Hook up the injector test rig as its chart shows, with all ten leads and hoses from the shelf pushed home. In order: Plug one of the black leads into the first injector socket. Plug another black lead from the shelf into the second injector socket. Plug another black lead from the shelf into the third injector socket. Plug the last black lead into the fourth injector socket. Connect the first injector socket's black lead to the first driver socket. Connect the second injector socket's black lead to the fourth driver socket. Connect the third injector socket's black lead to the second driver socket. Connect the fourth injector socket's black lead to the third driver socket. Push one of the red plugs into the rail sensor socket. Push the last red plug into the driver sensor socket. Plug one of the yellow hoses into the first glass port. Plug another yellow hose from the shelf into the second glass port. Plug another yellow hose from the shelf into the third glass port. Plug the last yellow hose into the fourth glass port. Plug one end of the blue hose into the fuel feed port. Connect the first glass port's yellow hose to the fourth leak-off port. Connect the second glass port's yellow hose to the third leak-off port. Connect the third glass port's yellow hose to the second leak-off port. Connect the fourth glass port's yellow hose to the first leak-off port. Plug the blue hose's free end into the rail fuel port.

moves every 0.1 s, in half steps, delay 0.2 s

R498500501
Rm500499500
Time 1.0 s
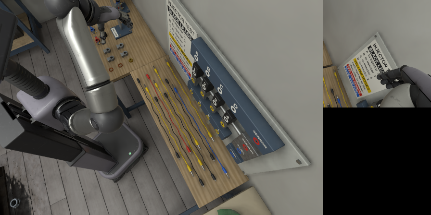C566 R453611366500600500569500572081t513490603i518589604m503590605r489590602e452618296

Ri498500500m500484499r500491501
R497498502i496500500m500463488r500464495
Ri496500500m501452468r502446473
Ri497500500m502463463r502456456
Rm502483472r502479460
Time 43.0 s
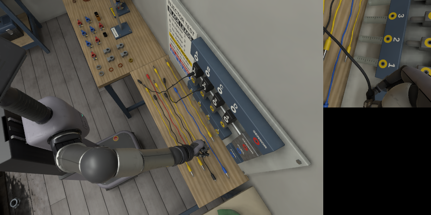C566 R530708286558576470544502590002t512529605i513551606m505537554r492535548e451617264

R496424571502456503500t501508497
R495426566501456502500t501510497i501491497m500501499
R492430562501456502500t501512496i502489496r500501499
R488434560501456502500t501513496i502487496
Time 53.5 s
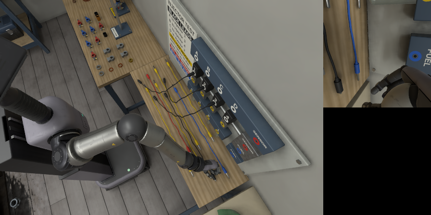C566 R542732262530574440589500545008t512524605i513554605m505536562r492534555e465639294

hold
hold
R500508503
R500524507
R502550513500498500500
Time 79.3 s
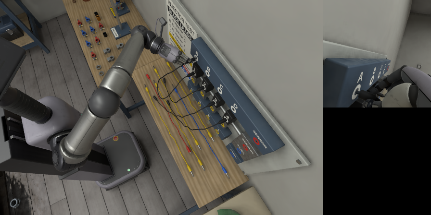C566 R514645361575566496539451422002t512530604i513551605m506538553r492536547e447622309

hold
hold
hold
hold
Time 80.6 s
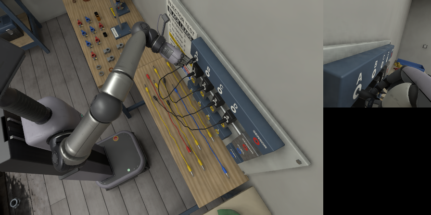C566 R514645361566574515543479412000t511532604i513551605m505538553r492536547e450622305

hold
hold
hold
R506502511487500492500
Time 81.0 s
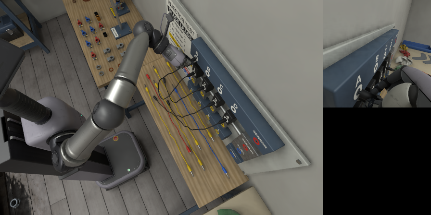C566 R515646361559575529545499411000t511532604i513551605m505538552r492536547e452622300

R504502515472500486500t507525487
R505502516463500481500
R505504516460500480500
R506504515459500479500
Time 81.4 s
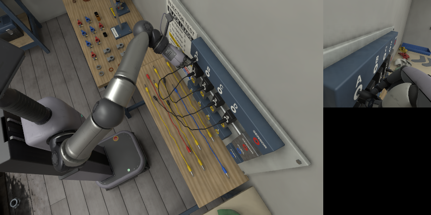C566 R515645361561575524544492411000t511532603i513551605m505538552r492536547e451622302

R508506514457498480500
R508506514457498480500
R508508511461498482500
R510506510485500494500
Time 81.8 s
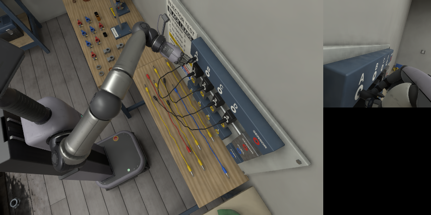C566 R515645361570571506541466416000t512532603i513551605m505538552r492536547e448623309

R512504506512500506500
R514504505532500516500
R515504504540498520500
R514504505543498520500
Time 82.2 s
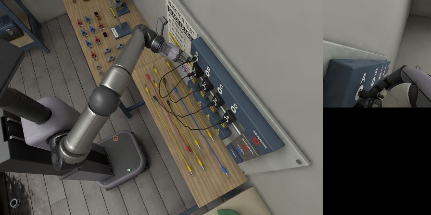C566 R515645362574567497539454420000t512532603i513551605m505538552r492536547e447624312

R514504505543498523500
R511504504543498523500
R510504503539498521500
R509504506516498508500
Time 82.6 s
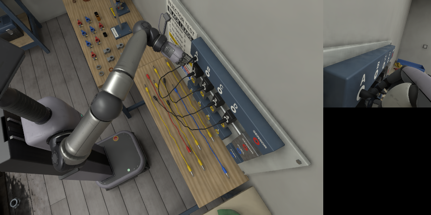C566 R515645362566574515543479412000t512532603i513551605m505538552r492536547e450623307

R507506510488500494500
R505506514468500484500
R506506515460500480500
R508506514459500479500t506524488
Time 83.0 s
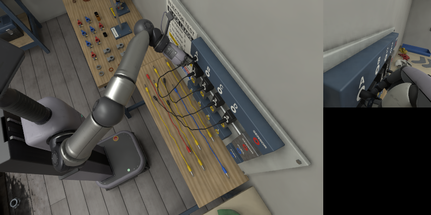C566 R516645361562575524544492411000t512532603i513551605m505538552r492536547e451623304

R510508513457498480500
R510508513457498480500
R508508511460498480500
R510508510472500486500
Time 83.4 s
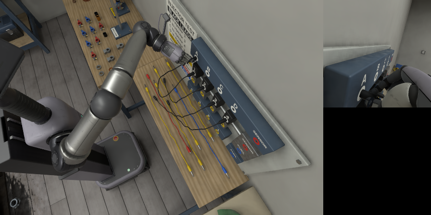C566 R516645362570571506541466416000t513532603i513552605m505538552r492536547e448624310

hold
hold
hold
R505504504t503518492i504478490
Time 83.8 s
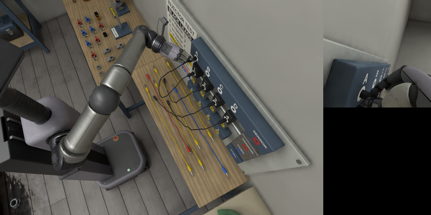C566 R515645362576564493538447424000t513532603i513551605m505538552r492536547e447625313

R501502502t501506498i501492498
R501502502t500499500i500501500
R497500502t500498500i499502500
R485488504t500497500i500502500
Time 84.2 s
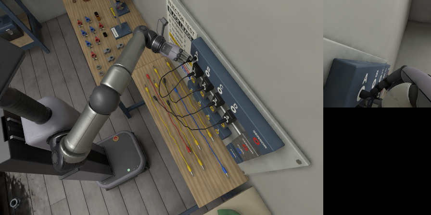C566 R515645362577564493538447424001t513532603i513552605m505538552r492536547e447624313

R469480509498498501500
R451492538497490510500
R442516569495482519500t500497500i500499499m500499502r500499502
R443544594495474526500t500496501i500499500m500499503r500499504
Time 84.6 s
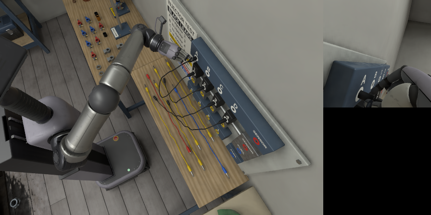C566 R513643363576565494539447425005t513529603i513555606m505538552r492536547e446623313

R448562600495470529500m500499507r500500505
R447574593495468529500m500499506r500499505
R443580584496466528500m500500503r500499504
R437586573499466528500m500500502r500499503
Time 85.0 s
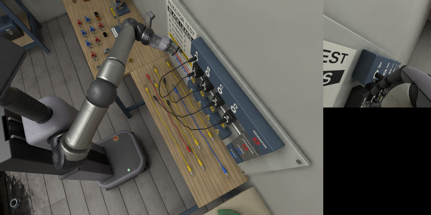C566 R503651379566575502557452433007t512525604i513555606m505536557r492535551e442626319

R434590565501466527500t500499500m500500502
R430596560502466526500r500500501
R430598556502466526500m500500502r500500501
R432600552504468525500
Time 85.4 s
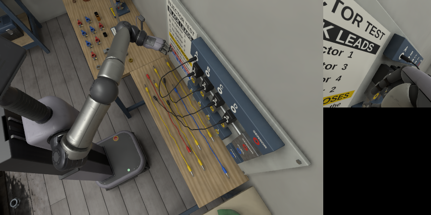C566 R492667392551585513576462448008t512524604i513554606m505536560r492534555e442631324

R433600548504468522500
R435604547506470521500m500501501
R437608546506472521500
R440610543507474522500
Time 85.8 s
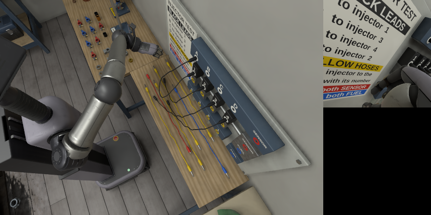C566 R480685402535591523590475463008t512524604i513554606m505536561r492534555e443635326

R445612540509476521500
R455618524515474519500
R469620506519472518500
R497614477526470515500
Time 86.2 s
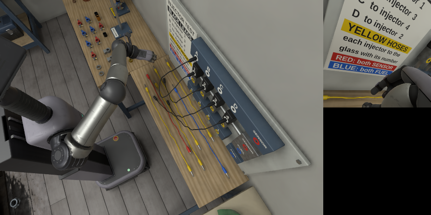C566 R469705409519593531597488477009t512524604i513554606m505537562r492534555e445643329

R520602450531470514500
R545586423534472512500e586522402
R557572406536474511500e587530386
R565564403536474508500e581544375
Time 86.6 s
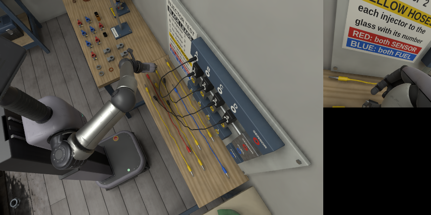C566 R469724406504588548600499494009t512524604i513554606m505537562r492534555e453650323

R561560411535476506500e567556376
R546552435526482505500e544558406
R529544463517488502500e526554438
R515526486e511536472
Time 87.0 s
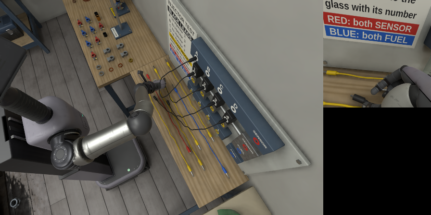C566 R479735391492575565600504509009t512524604i513554606m505537562r492534555e467656303

R506510498504496499500e504518489
hold
hold
hold
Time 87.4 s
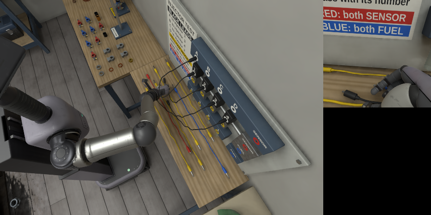C566 R482740388488572569599504513009t512524604i513554606m505537562r492534555e470663295

R501504512t500502500i500498500
R505510526t501506499i501493498r500500499
R511524547499498498500t500502500i500499500r499500500
R514534562r499500500
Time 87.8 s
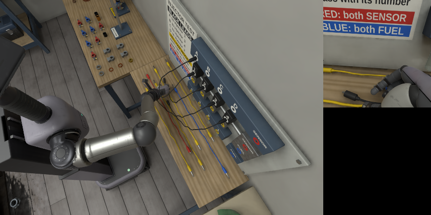C566 R482740388488571569599504513008t512525604i513553606m505537562r492534555e470664295

R512546562499498498500r500500501
R505550549
R499544531
R498530517
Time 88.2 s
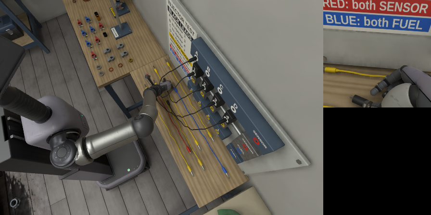C566 R485746398487572568599504514005t513526604i513552605m505537562r491534556e467669304

R498516507
hold
hold
hold
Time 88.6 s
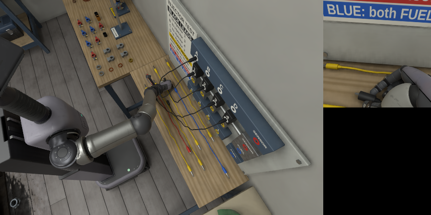C566 R485750401488572569599503514005t513526604i513551605m505537562r492534556e464674308

Rt499499500i499499500
Ri500496500
hold
Rt500502500i500499500
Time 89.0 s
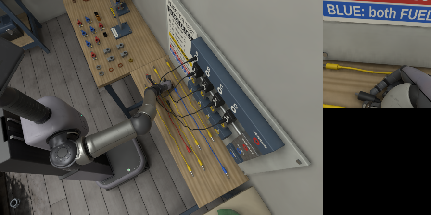C566 R485750401488572569599503514005t513526604i513551605m505537562r492534556e464674308

Rt500509498i501493498m500500499r500500498
Rt501515496i502488495m500500497
Rt501517495i502485494r500500497
R494500502m500500497
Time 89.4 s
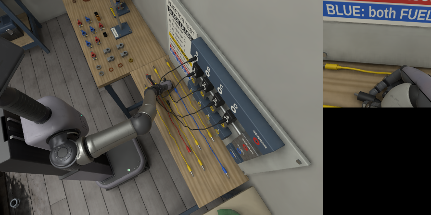C566 R485750401488572569599503514004t514526604i514549605m505537562r492534555e464674308

R493488500m500500497r500500498
R491472482500502503500r500500498
R491456454500508503500t500513495i502488495m500500497r500500498
R487448420501514504500t500509497i501492497r500500498
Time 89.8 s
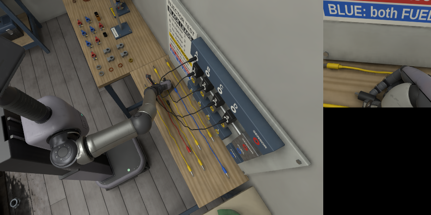C566 R485750401488572568599503514002t513528604i513549605m505537558r492534552e464674308

R482446393502518506500t500507498i501494498m500500498r500500498
R479448380503520508500t501509497i502492497m500500498r500500498
R477448374503520508500t501510497i502490496m500500498r500501498e522460390
R477450374502520506500t501512497i502488496m500500498r500501498e516462385
